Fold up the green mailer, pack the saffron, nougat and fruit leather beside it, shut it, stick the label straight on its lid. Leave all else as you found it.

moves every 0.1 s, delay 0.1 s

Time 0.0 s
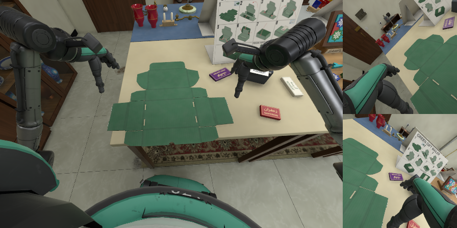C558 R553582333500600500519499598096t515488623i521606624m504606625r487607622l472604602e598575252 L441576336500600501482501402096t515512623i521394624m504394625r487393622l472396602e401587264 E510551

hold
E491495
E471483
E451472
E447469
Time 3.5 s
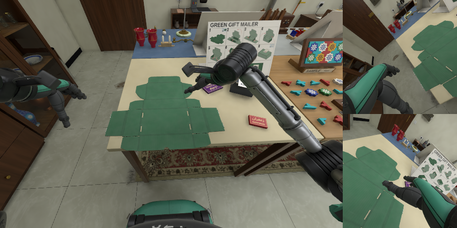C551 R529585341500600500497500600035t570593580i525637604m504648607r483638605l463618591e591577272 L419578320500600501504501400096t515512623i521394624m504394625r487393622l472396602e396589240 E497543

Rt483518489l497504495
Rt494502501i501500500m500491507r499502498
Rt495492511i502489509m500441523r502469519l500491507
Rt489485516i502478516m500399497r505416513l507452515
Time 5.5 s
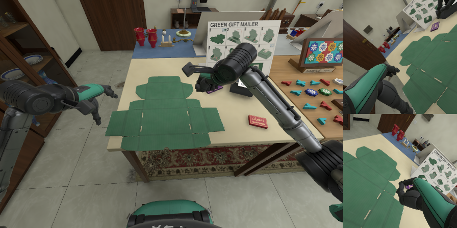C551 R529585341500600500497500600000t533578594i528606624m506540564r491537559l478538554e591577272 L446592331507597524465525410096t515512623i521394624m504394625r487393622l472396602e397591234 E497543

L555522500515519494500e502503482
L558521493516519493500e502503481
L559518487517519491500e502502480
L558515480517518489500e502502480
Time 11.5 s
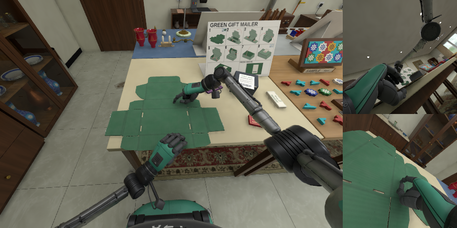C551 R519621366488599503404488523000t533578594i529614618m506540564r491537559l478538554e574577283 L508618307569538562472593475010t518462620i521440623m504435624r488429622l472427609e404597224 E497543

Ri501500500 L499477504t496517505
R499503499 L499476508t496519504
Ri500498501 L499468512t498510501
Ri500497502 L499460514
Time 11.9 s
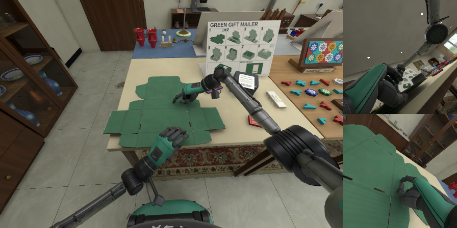C551 R519621366488599503404488523000t533578594i530615618m506540564r491537559l478538554e574577283 L508604310569538562472593475038t514484625i521430625m504430625r488429622l472427609e403596224 E497543

L499461515t499500500
Ri500496502 L498465516t499497500
Ri500495503 L498467516t500494500
Ri500494503 L499468517t500493500
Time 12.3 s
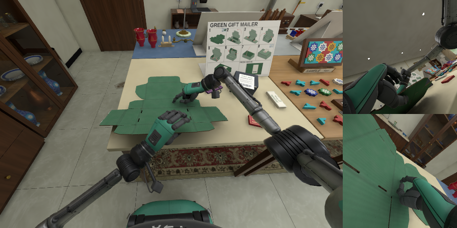C551 R519620366488599503404487523000t533578594i529615619m506540564r491537559l478538554e574577283 L507591316569538562472593474039t514484625i521430625m504430625r488429622l472427609e404596227 E497543

Ri499493503 L499470521t500492499
Ri499492504 L498472525t500492499
Ri499492504 L498473527t500492499
Ri499490504 L499477523t500492499
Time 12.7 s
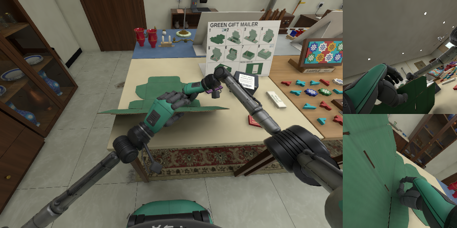C551 R519620366487599503404487523000t533578594i529613620m506540564r491537559l478538554e575577283 L507579326569537562473593475034t515479625i521430625m504430625r488429622l472427609e406597235 E497543

Ri499489504 L499495504
L500514483t500494499
Ri499489504 L501524473t499496499
L502525472t499497499
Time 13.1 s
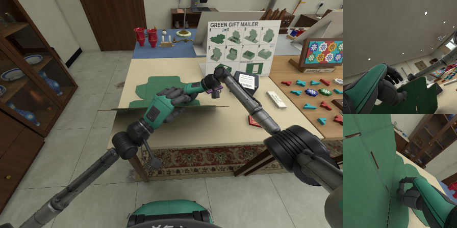C551 R519620366487599503404487523000t533578594i529611621m506540564r491537559l478538554e575577283 L507582322569537562473593475029t515474624i521430625m504430625r488429622l472427609e406597231 E497543

L502525476t499498499
L502526480t500499499
L501528482t500500499e493495490
L501527481t500501500
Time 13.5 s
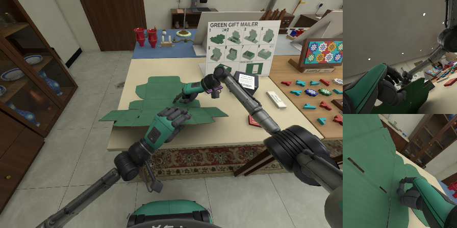C551 R519620366487599503404487523000t533578594i529611621m506540564r491537559l478538554e574577283 L508593312569537563473593475028t515473623i521430625m504430625r488429622l472427609e403596223 E497543

L502520474t500502501
R502504499 L502512469499500501500t500500501i500503500m500503500r500503500l500503500
R502493499 L500500484497497503500t501497500m500501500r500504500l500504500
R502480500 L497491504495495505500t502485497i500509498m500504499r500505500l500505500
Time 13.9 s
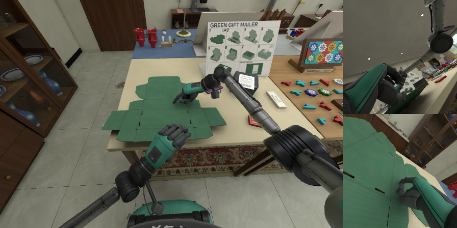C551 R519619366488599502403488523000t533578594i529607623m506540564r491537559l478538554e575577283 L508599302567540563471592473026t515474624i521432626m504432625r488432622l472430609e403595214 E497543

R501470501i499492502 L496490516494495506500t500499500i500502500m500502500r500502500l500502500
R502469501500501500500i500505498 L497494519494495506500t500499501i500503500m500504500r500504500l500504500
R512480502499507504500i501508497 L497499520495494505500m500504501l500503500
R522491505499513508500i501508497 L498503521496494504500t501493498i500504499m500502499r500504500l500504500
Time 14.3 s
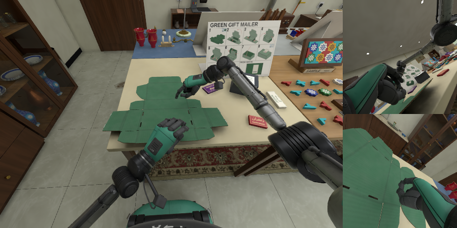C551 R521608366487599503405487527000t533578594i528606623m506540564r491537559l478538554e578575283 L506596310558550564467586463017t515469624i521437625m504436625r488436622l472435609e413599209 E497543

R528498507499515510500 L499505522496495504500t500499500i500501500m500502500r500502500l500502500
R529499507498515511500e519506484 L499505523496495504500t500496499i500502500m500502500r500503500l500503500
R528499506498516511500i500501500 L499507522495494504500t501485495i500508498m500505499
R528499506499516511500 L499509520495494503500t499499501i500503500m500504500r500504500l500504500
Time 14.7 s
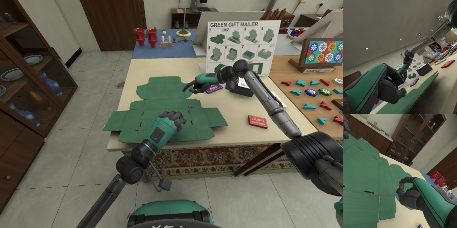C551 R533607369473596505417474549000t533578594i529610621m506540564r491537559l478538554e586577276 L505599319550558565465582454006t516461622i521442624m504439625r488440622l472438609e425603209 E497543

R528499506499516511500 L498510518495494503500t499503502i500502501m500504500
R528499506499516511500 L498511518495493504500t500505502i500498501m500500501r500504500l500504500
R527499506499515510500 L498512519495493504500t502485494i499508497m500504498r500504500l500504500e538502499
R526501507498515510500 L498513518495493504500t500497500i500504500m500504500r500505500l500505500e535500501
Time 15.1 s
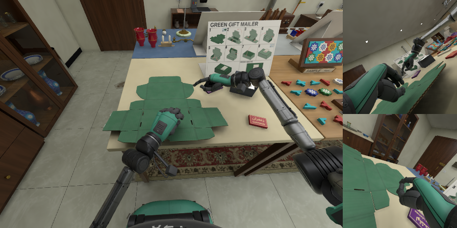C551 R544606372459591512435462566000t533578594i529610621m506540564r491537559l478538554e590581269 L504605327541565564466576445000t516459622i521445624m504443625r488445622l472443609e439605210 E497543

R518511513499512506500 L499516515495494503500t499502502i500501501r500505500l501504500e525500503
R509521518500509502500 L499520511496496502500t499503503i500502501m500503501r500503500e516500503
R504526520500507500500 L499522508497497502500t500499501i500504500m500504500e507501504
R503526519500506499500 L499520506t501497499i500502499m500501500e499501504
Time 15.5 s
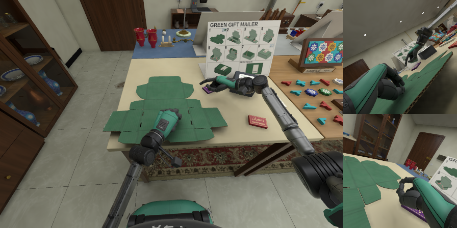C551 R550613379456588517449459575000t533578594i529610621m506540564r491537559l478538554e587582270 L504613332534570562467571438000t515460625i521447626m504448625r488449622l473447609e446605211 E497543

R501528513500504499500 L500517503500499501500t502482493i500510496m500505498e496501503
R499526506 L500514501500499500500t504468484i499517492m501508496e495500502
R499517501 L500509499t503476489i499514494m500506497
R500505501 Lt502488495i500510497m500503499
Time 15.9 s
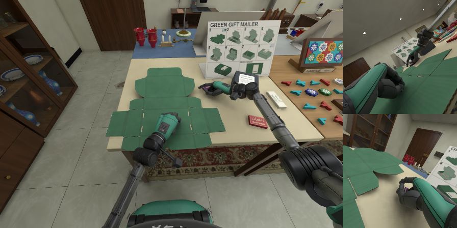C551 R550623383457588519451459577000t533578594i529610621m506540564r491537559l478538554e582583274 L504619333533570563467571438000t514452622i520446626m504449625r488449622l473447609e444605212 E497543

R500503500 L500502500t501499499i501506498m500501500
Rr499500500 Lt500504500i499503499m500500501
R499503500 L501503500i499503499m500501500
R491503499 L502508499t501496498i499506498m500502499
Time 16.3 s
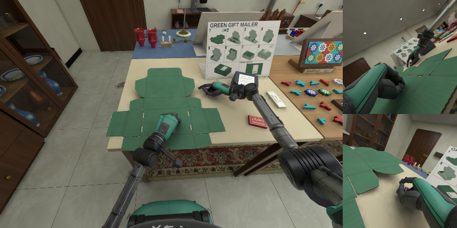C551 R550623383458588520451459577000t533578594i529610621m506540564r490537558l478538554e582583274 L504619333533570563467571438000t514453621i522446626m504448626r488449622l473447609e444605213 E497543

R482503499 L503513498t503481490i498515493m500507496
R478503499 L503512499t506470480i498523488m501511493
R478503501501500501500 L503511500t506473483i497521490r500504500l500504500
R479502501506499502500 Lt505479488i498517492m502511495
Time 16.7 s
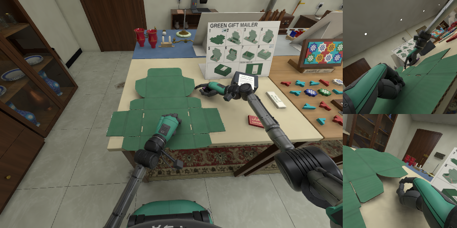C551 R541623383457588522451457576000t533578594i528610622m506540564r490538558l478538554e580585274 L504620333533569565468572439000t512448619i521449625m502446625r487450622l473449610e444605213 E497543

R481500501511498502500 Lt505485493i499514494m503510497r501505498
R487497502514495501500 L501510500t505489495i500512495m503508497
R493493504515493499500 Lt505493498i501509497m502507498r501504498
R496491504515492498500 Lt504498500i499507497m501506497r500503499
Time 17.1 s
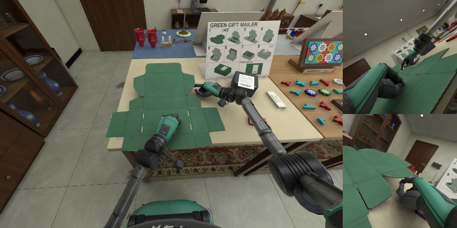C551 R537622384455583534447445564000t533578594i528609622m506540564r490537559l478538554e576588272 L504620333532569565467572439000t513449620i523448625m504446626r488450622l473451609e445605212 E497543

R497491503514491498500 Lt502503502i498504498m500505498r500502499
R497488499510488501500i502501499
R497485496506485504500i502502499
R497483495505483506500 Lm501505498
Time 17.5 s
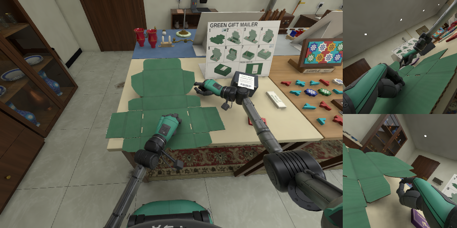C551 R536616384445575538439434543000t533578594i528609622m506540564r490537559l478538554e574586275 L504620333533569564467572439000t513449620i522446626m503445626r487450622l473451609e444605212 E497543

R497482493505482506500i502503499
R493481486503482504500
R490482480500482501500
R491488480498483497500i501502499
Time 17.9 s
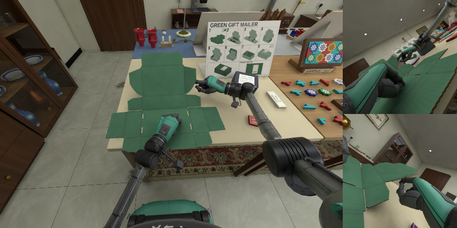C551 R532608376434571525433430524000t533578594i528610622m506540564r490537559l478538554e574581280 L504620333533569564467572439000t513448620i522446626m503445626r487450622l473451609e444605212 E497543

R493494485498486494500
R493497488498487492500
R493498489498488491500
R494499490498489491500i503502499
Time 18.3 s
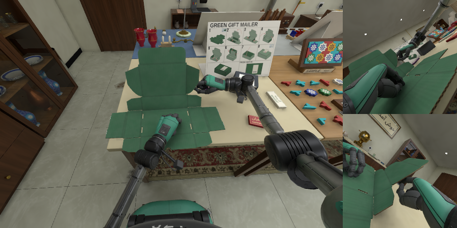C551 R530607371439579511422438513000t533578594i528610621m506540564r490537559l478538554e574577283 L504620333533569564468572439000t513448620i522446626m503445626r487450622l473451609e444605212 E497543

R495501490498489490500i503501499
R495502491499490490500
R496502492500490490500
R497502493500491490500
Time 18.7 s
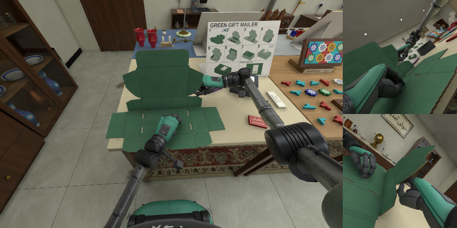C551 R529608367450587502413450502000t533578594i529611620m506540564r490537559l478538554e574574286 L504620333533569564468572439000t513448620i522446626m503445626r487450622l473451609e445605212 E497543

R498501494500492490500
R499501494500492490500i502499500
R499501494500493491500
R499503490
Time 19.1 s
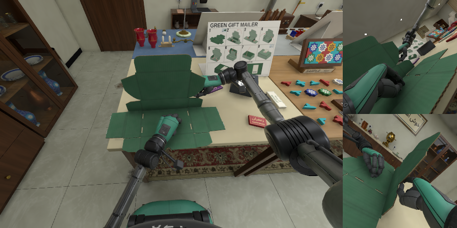C551 R528608364461592497408461494000t533578594i529611620m506540564r490537559l478538554e573571288 L504620333533569564468572439000t513448620i522446626m503445626r487450622l473451609e445605212 E497543

R499505486501498498500e513511487
R500508481i502498501
R500511478
R500513479t499499501
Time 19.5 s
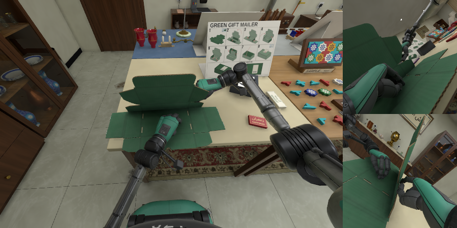C551 R528611355463593498407463493000t533579594i529610621m506540564r490537559l478538554e579577282 L504620333533569564468572439000t513448620i522446626m503445626r487450622l473451609e444605212 E497543

R500512483i502498501
R500510488
R501507495
R502499506t501499501i503500500
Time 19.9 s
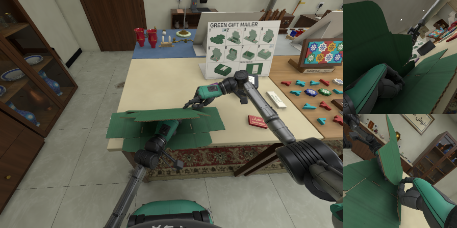C551 R528614352462593497408462493000t532580593i528610621m506540564r490537559l478538554e582581277 L504620333533569564468572439000t513448620i522446626m503445626r487450622l473451609e445605212 E497543

R504490519499500499500t501498502
R507486530500504500500t501498502i503499501
R510489533501507500500t500499500i501499501 L501507500
R513497527501509501500 L501497500
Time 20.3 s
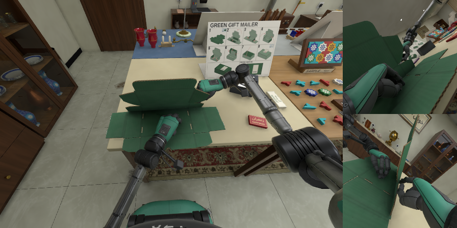C551 R532609363462593500407462500000t533578594i531610622m506540564r490537559l478538554e578574284 L504620333533570564467572438000t513449621i522446626m503445626r487450622l473451609e445605212 E497543

R514503520500509502500i499499500 L500486500497501501500i499506498
R514505516500509503500 L497481502496503502500t502505502i499503499m501502499r500498500l499498500
R516504514501510503500i499501499 L493485503494506504500t502508503i499500500m500500499r500495500l499495500e484503517
R526503510501513502500t500501500 L490493504492508506500t502516503i500493500m500492500r500492500l500487500e469503527
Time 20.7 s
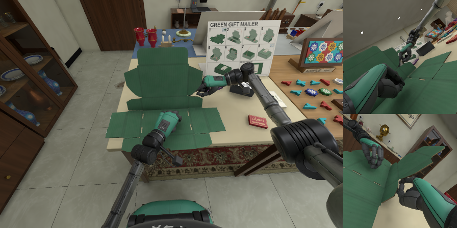C551 R537610369458591504410458511000t533577594i530609622m506540564r490537559l478538554e577572286 L503614333533574558462567436000t513451621i521446626m504446626r487449621l472449609e443606215 E497543

R537502505501517500500i499501500 L489497505490509507500t502511503i500498500m500499499r500495500l501494500e461501534
R542501502500518500500 L489497506490509507500t502512502i500494500m500495500r500492500l500493500e460497538
R541500498500517501500 L489498505490510507500t500504501i500498500m500499500r500496500l500497500
R532497482501514502500 L488498506490510507500t500508500i500493500m500493500r500492500l500493500
